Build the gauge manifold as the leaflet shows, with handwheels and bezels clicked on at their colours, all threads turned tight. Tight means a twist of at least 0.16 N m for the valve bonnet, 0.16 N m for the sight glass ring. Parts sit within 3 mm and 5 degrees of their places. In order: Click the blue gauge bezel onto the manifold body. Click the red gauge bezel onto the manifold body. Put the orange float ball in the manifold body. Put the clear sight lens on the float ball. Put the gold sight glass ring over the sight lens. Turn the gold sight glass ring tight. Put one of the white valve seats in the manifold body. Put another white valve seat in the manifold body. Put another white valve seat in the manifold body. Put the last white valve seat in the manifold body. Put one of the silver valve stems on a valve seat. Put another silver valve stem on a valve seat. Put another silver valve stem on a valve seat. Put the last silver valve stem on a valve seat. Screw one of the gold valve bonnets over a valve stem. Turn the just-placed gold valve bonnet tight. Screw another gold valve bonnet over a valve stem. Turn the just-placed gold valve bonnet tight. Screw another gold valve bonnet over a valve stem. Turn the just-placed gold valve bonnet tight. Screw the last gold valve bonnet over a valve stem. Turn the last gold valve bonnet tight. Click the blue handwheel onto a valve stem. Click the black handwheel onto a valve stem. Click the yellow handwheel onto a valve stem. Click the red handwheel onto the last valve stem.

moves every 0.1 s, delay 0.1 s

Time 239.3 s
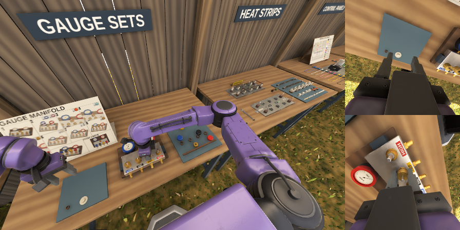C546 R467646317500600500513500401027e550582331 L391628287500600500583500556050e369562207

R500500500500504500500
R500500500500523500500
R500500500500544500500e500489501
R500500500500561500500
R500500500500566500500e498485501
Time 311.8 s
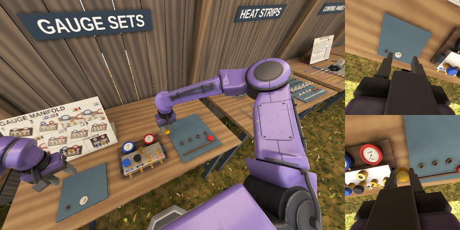C546 R487631341501600500591499542035e560539322 L391628287500600500583500556050e368562207

R457503448e460490495
R460505451e459493494
R463508455e461497494
R472511465
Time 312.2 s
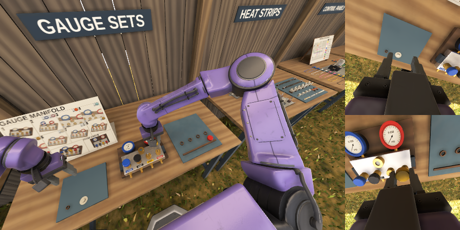C546 R473632324501600500591499542035e546536320 L392628287500600500583500556050e369562207

R480513476
R490512487
R496510495
R499506499
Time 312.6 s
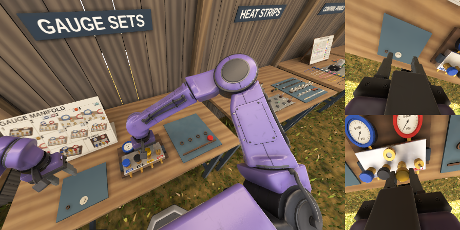C546 R468637317500600500591500542035e539537319 L392628287500600500583500556050e369562207

R500504500
hold
hold
hold
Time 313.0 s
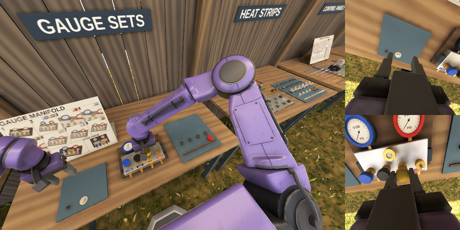C546 R467638317500600500591500542035e538537319 L392628287500600500583500556050e369562207

R501501501
R501503501
R500505501
R500506500
hold
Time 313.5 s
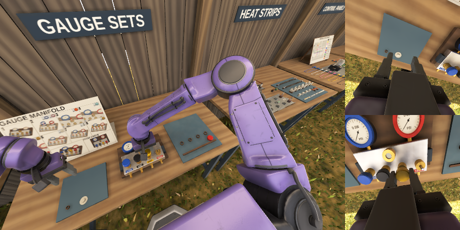C546 R467639318500600500591500542035e537538319 L391628287500600500583500556050e368562207

hold
hold
hold
R500504500
R500508500
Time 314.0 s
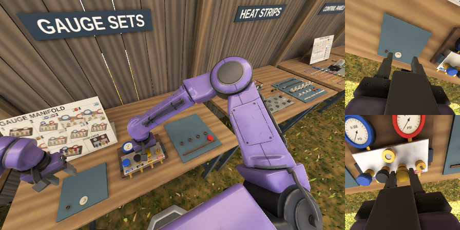C546 R467640317500600500591500542035e537538319 L391628287500600500583500556050e368562207

R500512500
R500511500
R500513500e497508504
R500515500
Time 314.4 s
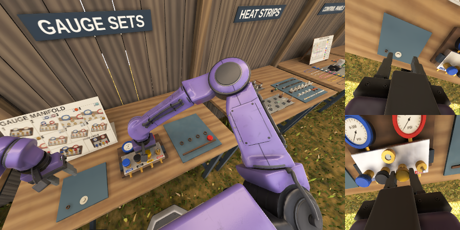C546 R467641318500600501591500542035e536539321 L391628287500600500583500556050e368562208

hold
hold
hold
R501507500
R501502500
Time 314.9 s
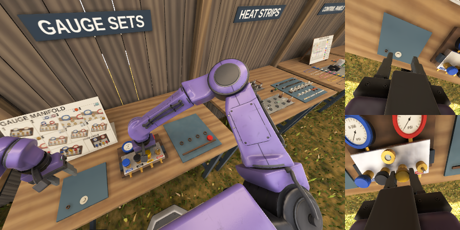C546 R467642318500600501591500542035e536539321 L391628287500600500583500556050e368562208

R501499500
R500497500
hold
R500497500
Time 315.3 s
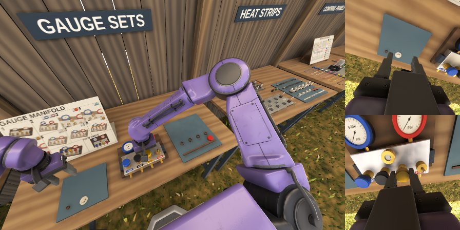C546 R468641317500600500591500542035e537539320 L392628287500600500583500556050e369562207

hold
hold
R500497500500500500510
hold
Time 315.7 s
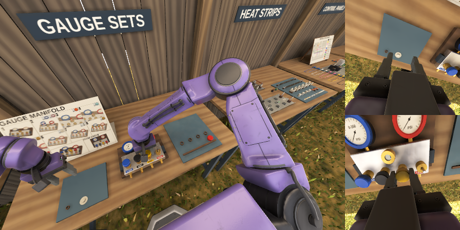C546 R467641317500600500591500542045e537539320 L392628287500600500583500556050e369562207

hold
hold
R502495500
R504484501
R515476505e524489498
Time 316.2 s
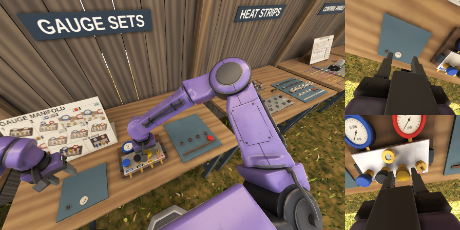C546 R468640317500600500591500542045e538537319 L392628287500600500583500556050e369562207

R533475512e541488499
R551482519e555492501
R561488523e562495499
R564494524e564500497
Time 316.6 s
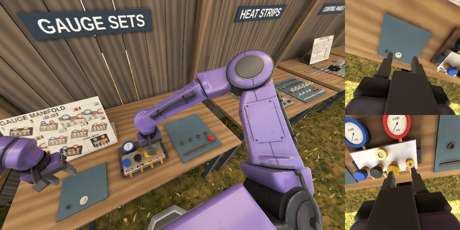C546 R479632322500600500591500542045e555534319 L392628287500600500583500556050e369562207

R564498524e564505494
R563499524e563509490
R563500524e562514487
R564500524e561517483
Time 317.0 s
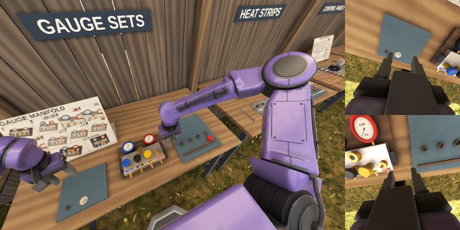C546 R501630330499600500591501542045e578537316 L391628287500600500583500556050e369562207

R565501524e560521480
R565501524e558526476
R564502524e555531474
R564503524e551537472
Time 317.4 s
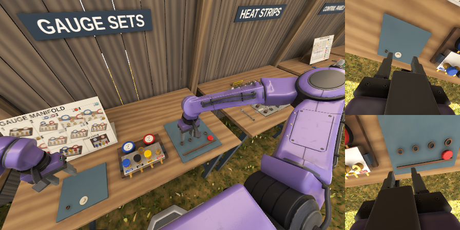C546 R524630339499600500591501542045e599546308 L391628287500600500583500556050e368562207

R563506524e548547471
R562513523e542562472
R559523522e535575474
R552533519e523567476
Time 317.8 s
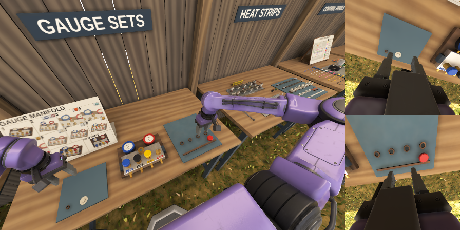C546 R545633347499600500591501542045e614566298 L391628287500600500583500556050e368562207

R542541515e513546482
R529542510e505521490
R516538506
R508529503
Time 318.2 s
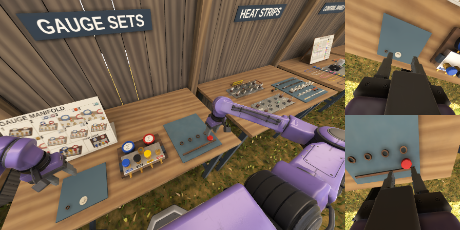C546 R559646351499600499591501542045e617578293 L391628287500600500583500556050e368562207

R503519501
R501510500
R500505500
R500502500
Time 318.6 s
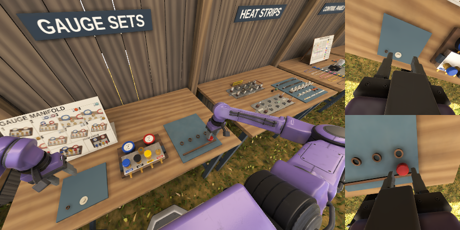C546 R560653352500600500591500542045e617576294 L391628287500600500583500556050e368562207

hold
hold
hold
R500506500
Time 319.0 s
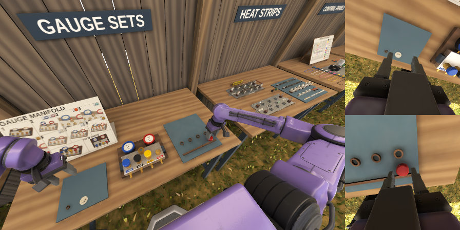C546 R560653352500600500591500542045e617576294 L391628287500600500583500556050e368562207

R500512500
R500516500e497493507
R500514500e496495507
R500510500
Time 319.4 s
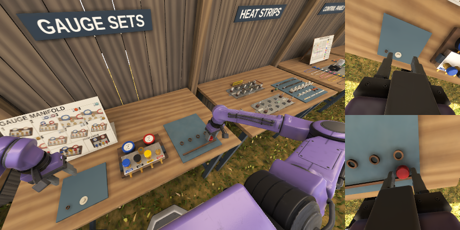C546 R560658352500600500591500542045e616573297 L391627287500600500583500556050e369562207

R500505500
R500502500
hold
hold
R500500500500500500460
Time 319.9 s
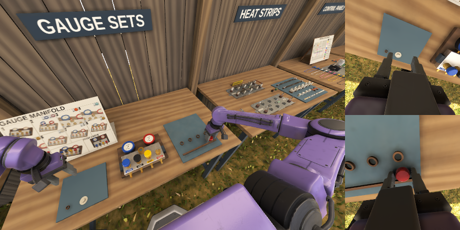C546 R560659352500600500591500542045e615572297 L391628287500600500583500556050e368562207

R500500500500500500460
R500500500500500500460
R500500500500500500490
R500498500500500500490
R500488500500500500490
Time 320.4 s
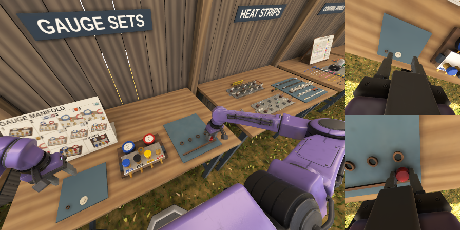C546 R560659352500600500591500542035e615572297 L391628287500600500583500556050e368562207

R498474499
R493457497
R486446494
R473445490
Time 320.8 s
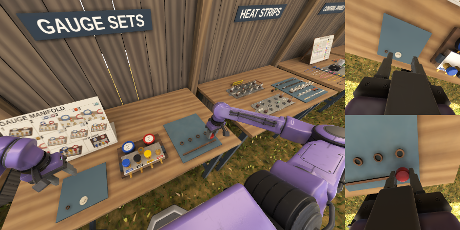C546 R558647351500600500591500542035e617577293 L391628287500600500583500556050e368562207

R461450486
R450461482
R443472479
R439484477e462446530
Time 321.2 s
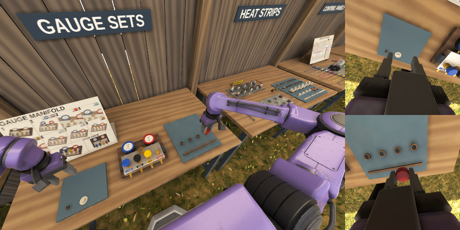C546 R543632346501600500591499542035e611561301 L391628287500600500583500556050e368562207

R436492476e454453531
R435497475e450461530
R434500476e445466528
R434501476e442472525
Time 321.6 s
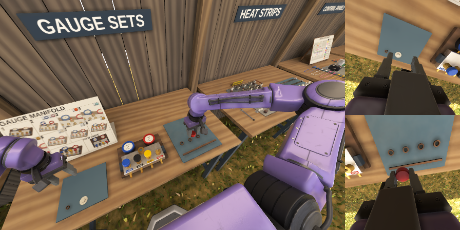C546 R521630338501600500591499542035e594545311 L391628287500600500583501556050e368562207

R434501476e439478523
R434502475e437482519
R435503475e436487516
R438507476e438493512
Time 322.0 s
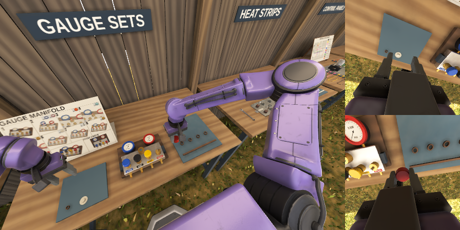C546 R498630330501600500591499542035e572538319 L391628287500600500583501556050e368562207

R444509479e444498509
R456514484e455503507
R470516489e467506505
R484515494e481507504
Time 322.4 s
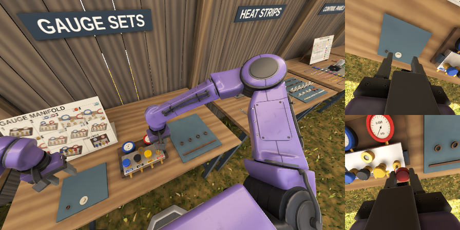C546 R482634324501600500591499542035e555538322 L392628287500600500583500556050e369562207

R493511497
R498506499
R500504500
hold
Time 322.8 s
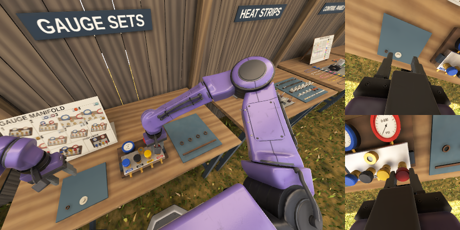C546 R480637323500600500591500542035e552539322 L391627287500600500583500556050e368562207

hold
hold
R500502500
R500503500
R500505500
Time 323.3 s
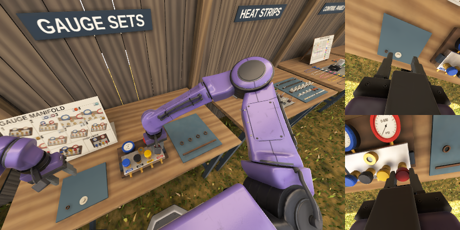C546 R480638323500600500591500542035e552539322 L391627287500600500583500556050e368562207

R500505500
R500505500
hold
hold
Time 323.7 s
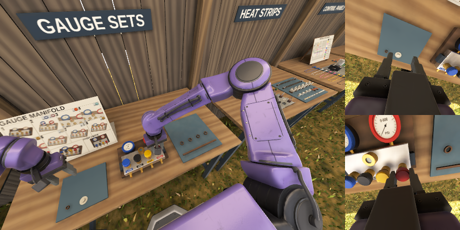C546 R480639323500600500591500542035e551540323 L391627287500600500583500556050e369562207

hold
R500504500
R500508500
R500511500
R500511500
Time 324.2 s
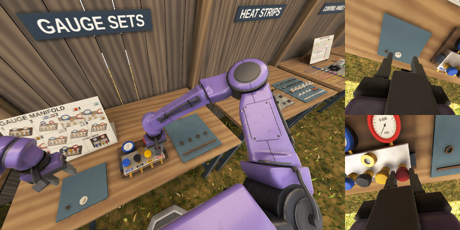C546 R479641323500600500591500542035e550541323 L391627287500600500583500556050e368562207

R501513500
R501515500
hold
hold
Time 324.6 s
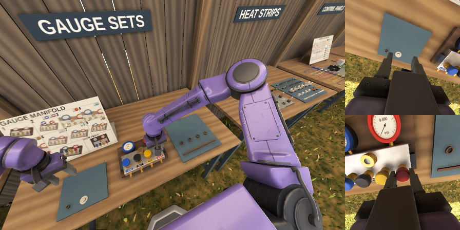C546 R479642324500600501591500542035e549541324 L391627287500600500583500556050e368562208

hold
R501507500
R501502500e502503502
R501499500
R501497500
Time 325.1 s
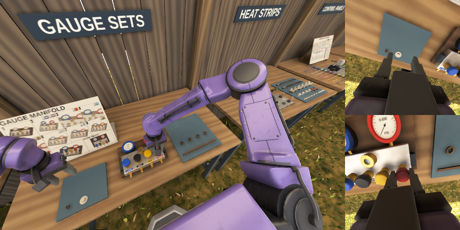C546 R480641323500600500591500542035e551541323 L392628287500600500583500556050e369562207

hold
R500497500
hold
hold
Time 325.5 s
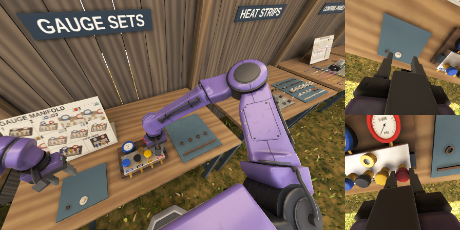C546 R480641323500600500591500542035e551541323 L392627287500600500583500556050e369562207

R500498500500500500512
hold
hold
hold
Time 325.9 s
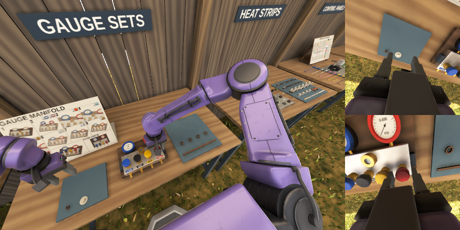C546 R480641323500600500591500542047e551541323 L391628287500600500583500556050e368562207

R500494500
R501483501
R507470504
R519461510e532486491
